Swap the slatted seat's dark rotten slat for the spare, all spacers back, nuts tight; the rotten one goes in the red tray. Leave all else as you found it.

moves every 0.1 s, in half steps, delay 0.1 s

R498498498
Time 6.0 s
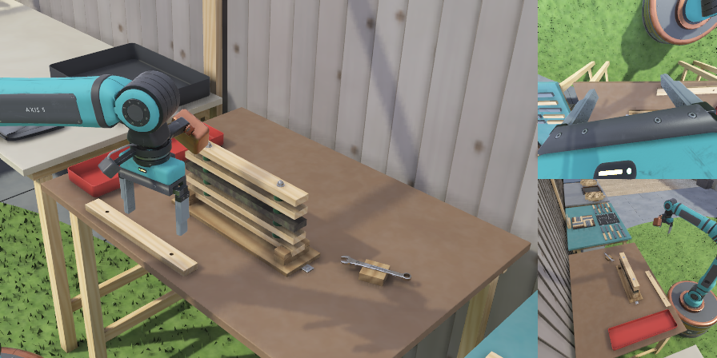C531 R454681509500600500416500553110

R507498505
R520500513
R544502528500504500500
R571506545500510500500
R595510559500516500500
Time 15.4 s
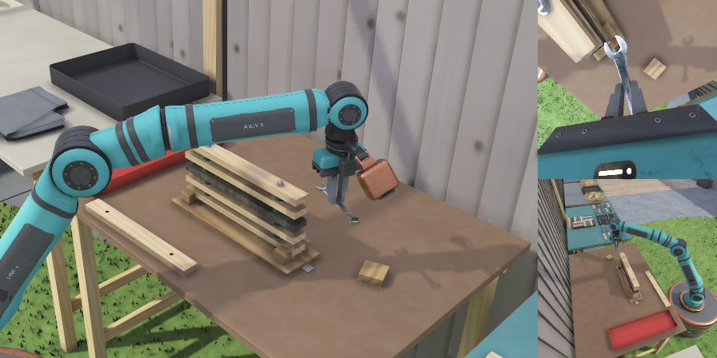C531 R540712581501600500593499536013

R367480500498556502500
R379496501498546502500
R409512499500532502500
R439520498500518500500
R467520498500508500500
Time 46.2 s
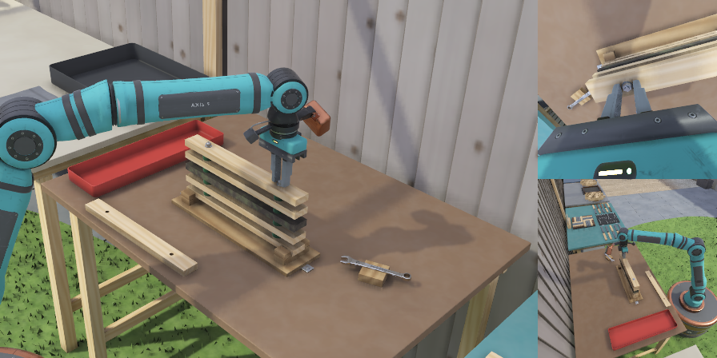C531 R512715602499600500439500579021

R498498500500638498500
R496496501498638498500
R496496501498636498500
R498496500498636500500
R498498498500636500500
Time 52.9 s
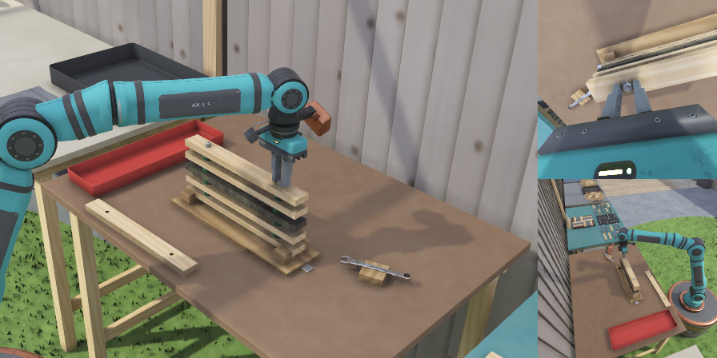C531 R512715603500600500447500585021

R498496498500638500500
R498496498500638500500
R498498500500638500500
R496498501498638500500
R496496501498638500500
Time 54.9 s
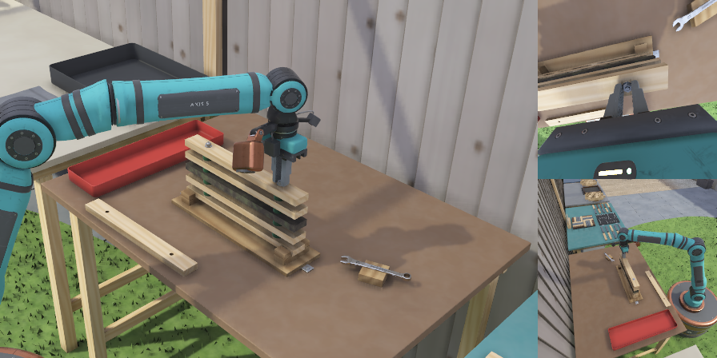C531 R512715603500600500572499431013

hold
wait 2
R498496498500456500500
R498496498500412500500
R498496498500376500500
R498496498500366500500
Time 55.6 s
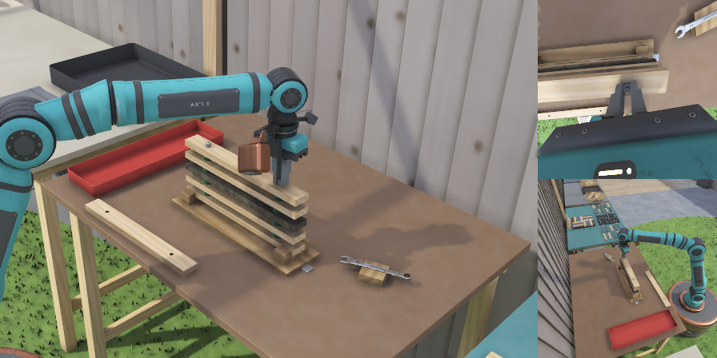C531 R512715603500600500584500446012

R498496498500364500500
R498496498502364500500
R498496498502362500500
R498496498502362498500
R498496498500362498500
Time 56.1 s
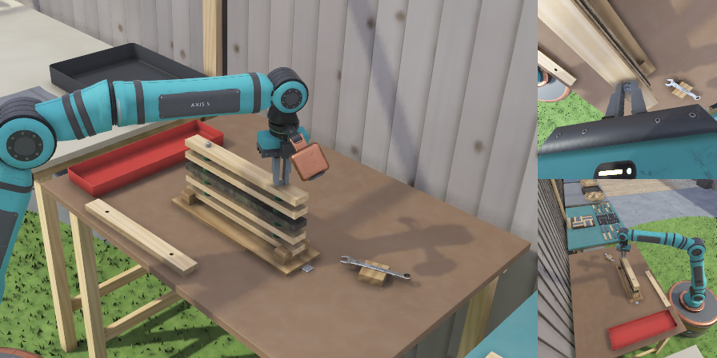C531 R512715603499600500592501539012

R498496500502362498500
R498496500502362498500
R498496500502362498500
R500496500502364498500
R500496500502364500500
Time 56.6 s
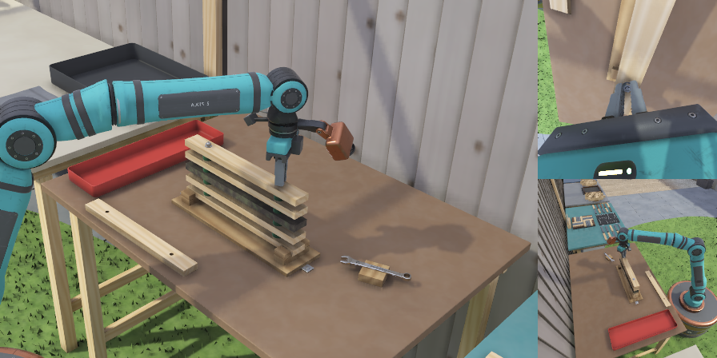C531 R512715602500600500517500599012

R500496500502364500500
R500496500502362500500
R498496500502362500500
R498496500502362500500
R498496500502362500500
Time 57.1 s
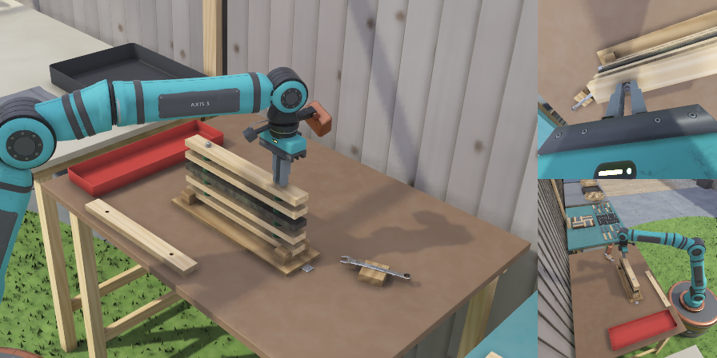C531 R512715602500600499428500569012

R498496500502362500500
R498496500502362500500
R498496500502362500500
R498496500500362500500
R498496500500364500500
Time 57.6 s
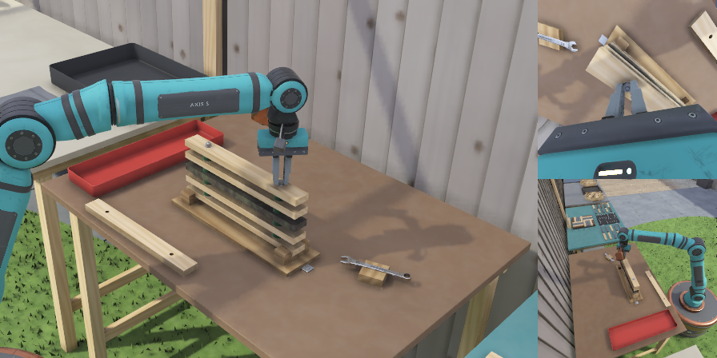C531 R512715602500600500403500477012

R498496500500364500500
R498496500500368500500
R496496501500394500500
R496496501500428500510
R496496501500464500509
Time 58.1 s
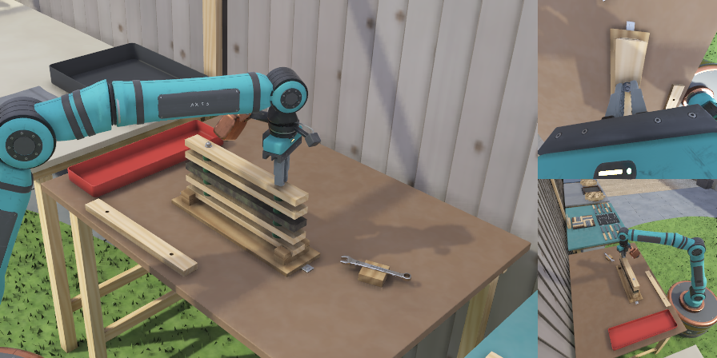C531 R512714602500600500461500408012

hold
R498498498500496500500
R498498498500506500500
R498498498500544500500
R498496500500586500500
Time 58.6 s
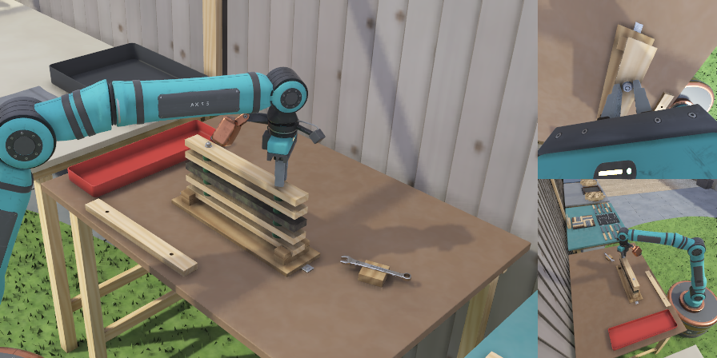C531 R512715602500600500476500403021

R498496500500620500500
R498496500500634500500
R496496499500638500500
R496496499500638500500
R496496499500638500500
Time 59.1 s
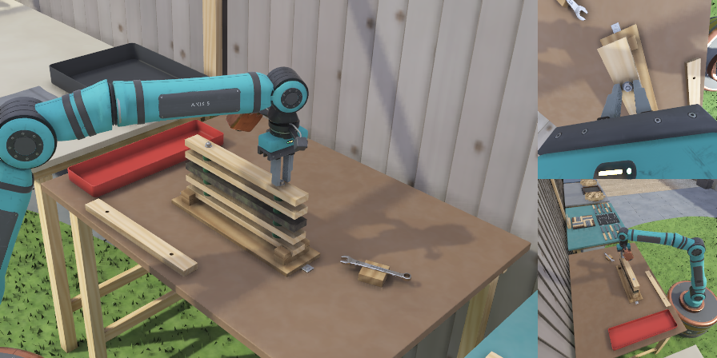C531 R512714603500600500415500447021

R498498498500636500500
R498498500500636500500
R498498500500638498500
R498496500500638498500
R496496499500638498500
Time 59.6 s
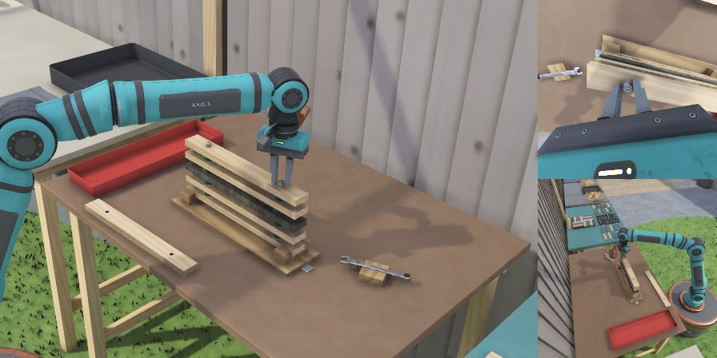C531 R512715603499600500413499550021

R496496499500636500500
R496496499500638500500
R498496500500638500500
R498498500498638498500
R498498500498636500500
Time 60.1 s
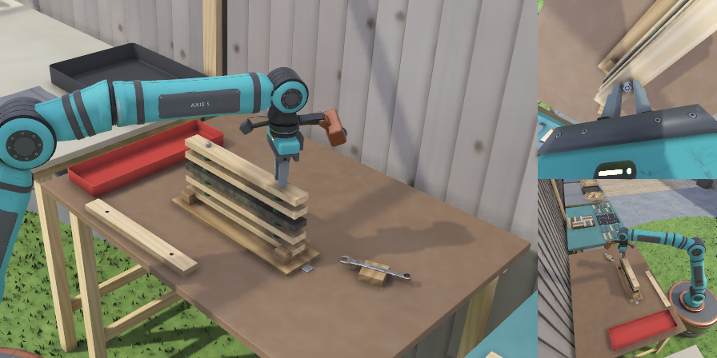C531 R512714602499600501484499599021

R496498501498636500500
R498496498500638500500
R498496498498638500500
R498496498498638500500
R498496500498636500500
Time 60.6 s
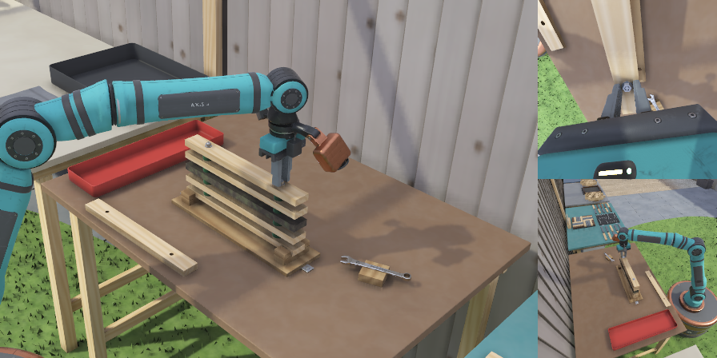C531 R512714602500600501574500567021

R496496501500636500500
R496496501500638500500
R496498499500638500500
R498498498498632500500
R498498498498604500500
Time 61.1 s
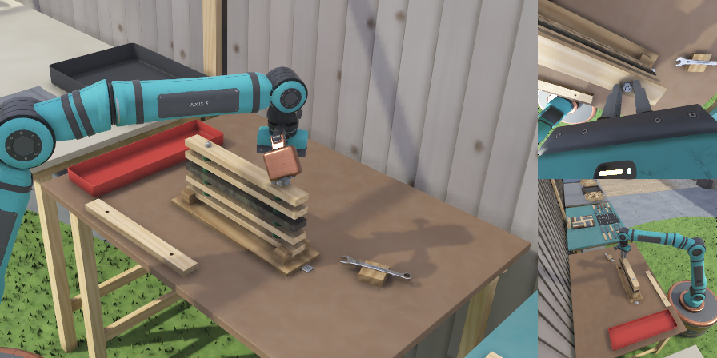C531 R512714603500600500597500476021

R498496500500570500500
R498496500500538500500
hold
hold
R498498498500500500486
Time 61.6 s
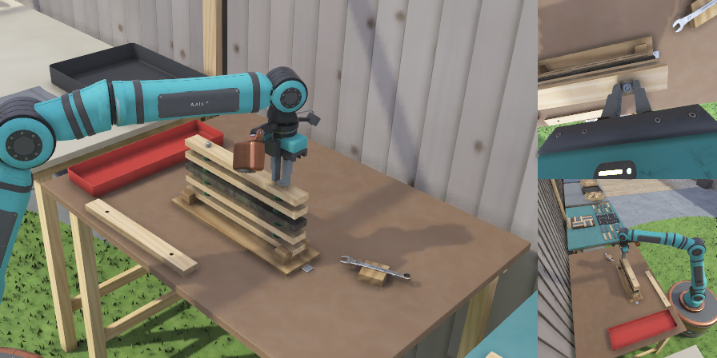C531 R512714603500600500572500431021

hold
hold
hold
hold
hold
R498496498500454500500
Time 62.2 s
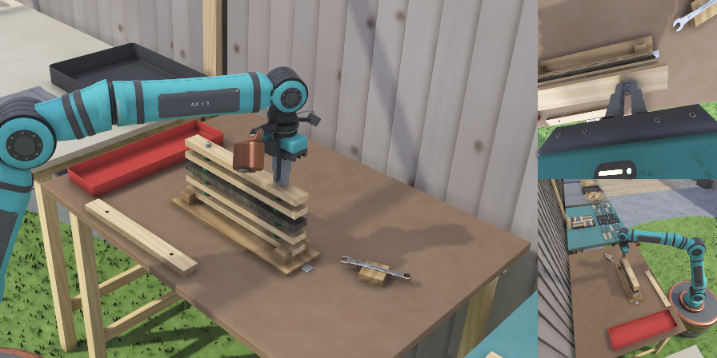C531 R512714603500600500572500431012

R498496498500408500500
R498496498500370500500
R498496498500358500500
R498496498500356498500
R498496498502354498500
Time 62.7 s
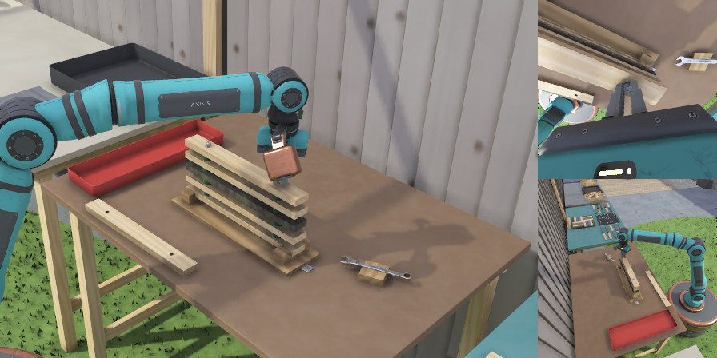C531 R512714603499600500600501505012

R498496498502354498500
R498496498502354498500
R498496498500356498500
R498496498500356498500
R498496500502356500500
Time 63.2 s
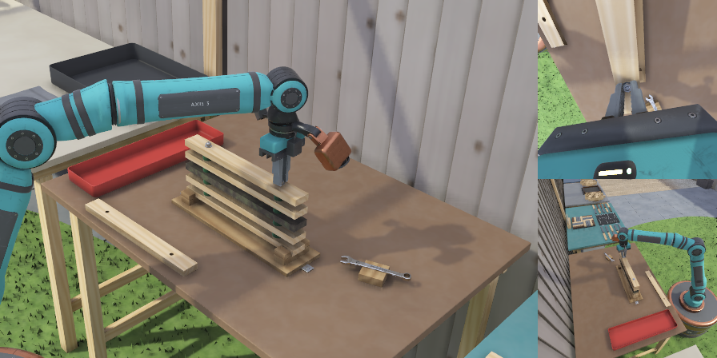C531 R512714603500600500556500583012

R500496500502354500500
R500496500502354500500
R500496500502354498500
R500496500502354500500
R500496500502354500500
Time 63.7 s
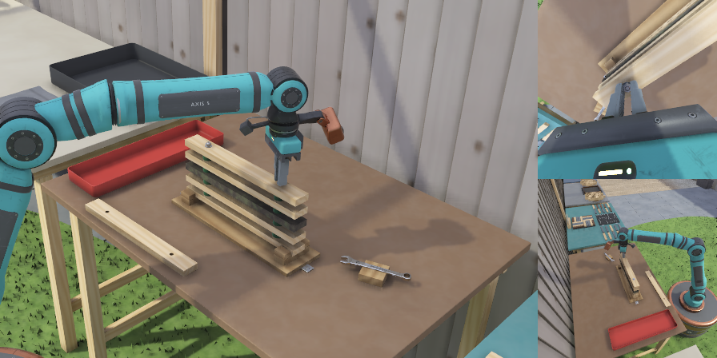C531 R512714602500600499448500585012

R498496500502356500500
R498496500502356500500
R498496500502356500500
R498496500502354500500
R498496500502354502500
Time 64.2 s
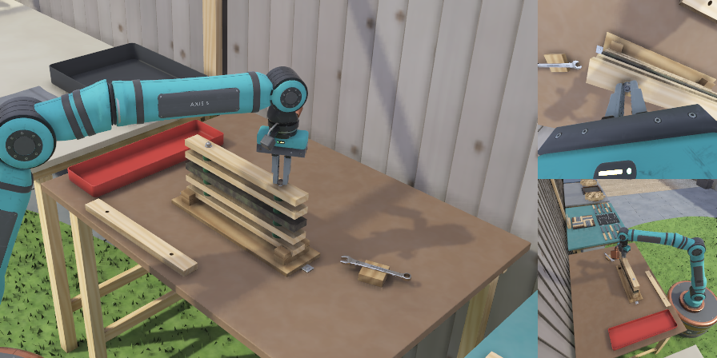C531 R512714602500600499400500509012

R498496500500360502500
R498496500500390500500
R498496500500426500500
R496494501500460500500
hold
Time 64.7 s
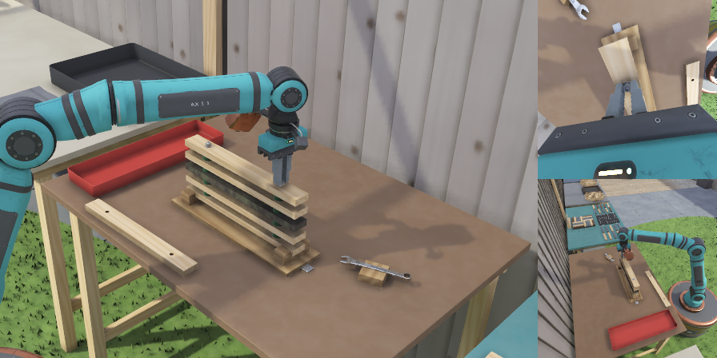C531 R512714602500600500425500434012

R496494501
R498494500
hold
hold
hold
R496482499
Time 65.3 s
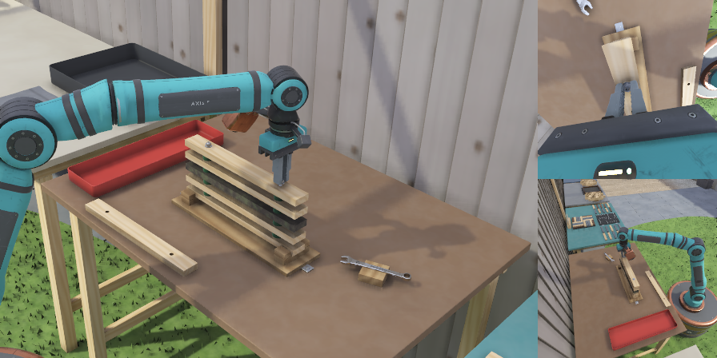C531 R512714602500600500428500430012

R495466497
R496454484
R495460464
R493486434
R492516410
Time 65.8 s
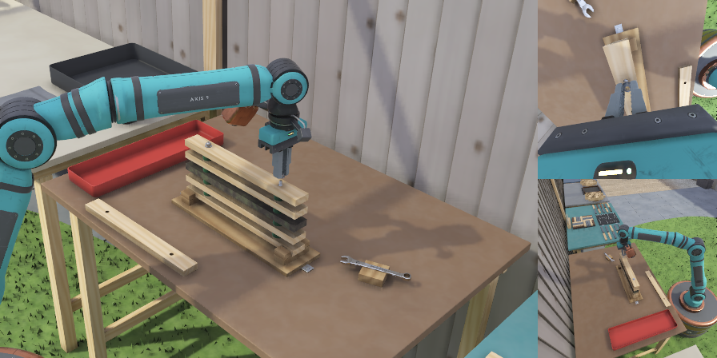C531 R512708599500600500428500430012

R491544392
R488560387
R490570384
R488576387
R489580391
